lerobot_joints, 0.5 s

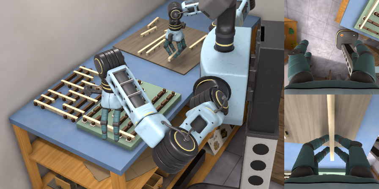R joints 70 111 -79 125 -89 79 35, 305 -453 870, 1 0 -100, -94 33 -1, 6, tips 19 -11 130, 19 12 131, -19 12 131, -19 -10 131. L joints 140 79 -106 119 -64 114 -46, 341 329 1086, 0 0 -100, 0 -100 0, 112, tips 19 65 131, 19 -65 131, -19 -65 131, -19 65 131. Torso joints 626. Base. Camera -12 1232 1911, 23 -77 -60, -97 -24 -6
{"right_j1.pos": 70.0, "right_j2.pos": 110.8, "right_j3.pos": -78.8, "right_j4.pos": 125.2, "right_j5.pos": -88.9, "right_j6.pos": 79.1, "right_j7.pos": 34.6, "right_grip.pos": 6, "right_thumb_x.pos": 18.7, "right_thumb_y.pos": -10.7, "right_thumb_z.pos": 130.4, "right_index_x.pos": 18.6, "right_index_y.pos": 11.7, "right_index_z.pos": 131.0, "right_middle_x.pos": -18.6, "right_middle_y.pos": 12.2, "right_middle_z.pos": 130.6, "right_ring_x.pos": -18.6, "right_ring_y.pos": -10.2, "right_ring_z.pos": 130.7, "left_j1.pos": 140.1, "left_j2.pos": 78.8, "left_j3.pos": -105.8, "left_j4.pos": 118.6, "left_j5.pos": -64.4, "left_j6.pos": 114.3, "left_j7.pos": -46.0, "left_grip.pos": 100, "left_thumb_x.pos": 18.6, "left_thumb_y.pos": 65.1, "left_thumb_z.pos": 131.1, "left_index_x.pos": 18.6, "left_index_y.pos": -65.0, "left_index_z.pos": 131.1, "left_middle_x.pos": -18.6, "left_middle_y.pos": -65.0, "left_middle_z.pos": 131.1, "left_ring_x.pos": -18.6, "left_ring_y.pos": 65.1, "left_ring_z.pos": 131.1, "t1.pos": 626.3, "forward.pos": 0.0, "left.pos": 0.0, "turn_left.pos": 0.0}

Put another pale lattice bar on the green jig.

{"right_j1.pos": 69.2, "right_j2.pos": 90.2, "right_j3.pos": -72.5, "right_j4.pos": 131.3, "right_j5.pos": -92.6, "right_j6.pos": 87.1, "right_j7.pos": 36.7, "right_grip.pos": 0, "right_thumb_x.pos": 18.8, "right_thumb_y.pos": 0.7, "right_thumb_z.pos": 125.3, "right_index_x.pos": 18.6, "right_index_y.pos": -7.1, "right_index_z.pos": 121.7, "right_middle_x.pos": -18.6, "right_middle_y.pos": -5.6, "right_middle_z.pos": 122.3, "right_ring_x.pos": -18.6, "right_ring_y.pos": 7.3, "right_ring_z.pos": 121.7, "left_j1.pos": 140.1, "left_j2.pos": 78.9, "left_j3.pos": -105.8, "left_j4.pos": 118.7, "left_j5.pos": -64.4, "left_j6.pos": 114.3, "left_j7.pos": -46.0, "left_grip.pos": 100, "left_thumb_x.pos": 18.6, "left_thumb_y.pos": 65.1, "left_thumb_z.pos": 131.0, "left_index_x.pos": 18.6, "left_index_y.pos": -65.1, "left_index_z.pos": 131.0, "left_middle_x.pos": -18.6, "left_middle_y.pos": -65.1, "left_middle_z.pos": 131.1, "left_ring_x.pos": -18.6, "left_ring_y.pos": 65.1, "left_ring_z.pos": 131.0, "t1.pos": 626.3, "forward.pos": 0.1, "left.pos": 0.0, "turn_left.pos": 0.0}
